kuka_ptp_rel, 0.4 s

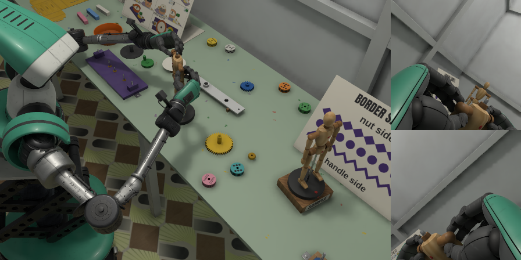R joints 81 61 -56 113 130 -7 28, 598 -61 265, 4 100 -3, 96 -3 27, 10, tips 14 33 124, 22 60 126, 4 56 125, -12 51 122, -28 54 109. L joints 69 55 -44 111 137 -10 9, 597 58 267, 3 -100 -1, -91 -3 -40, 9, tips 15 -33 125, 21 -60 126, 4 -55 125, -13 -51 121, -28 -53 109. Torso joints 105. Base. Camera 327 -1080 1126, 20 64 -74, 95 -30 0

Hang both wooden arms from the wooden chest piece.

R: GRIP(11.0)
R: SET_thumb({thumb_x -1.9, thumb_y -20.7, thumb_z 7.1})
R: SET_index({index_x 2.4, index_y 15.1, index_z 4.9})
R: SET_middle({middle_x -0.5, middle_y 6.3, middle_z 2.7})
R: SET_ring({ring_x -0.6, ring_y 3.0, ring_z 0.5})
R: SET_little({little_x -0.3, little_y 1.4, little_z 0.0})
L: GRIP(10.6)
L: SET_thumb({thumb_x -2.0, thumb_y 20.1, thumb_z 6.3})
L: SET_index({index_x 0.0, index_y -16.8, index_z 6.0})
L: SET_middle({middle_x -0.1, middle_y -4.3, middle_z 1.3})
L: SET_ring({ring_x 0.0, ring_y -1.5, ring_z 0.0})
L: SET_little({little_x 0.0, little_y -1.0, little_z 0.0})
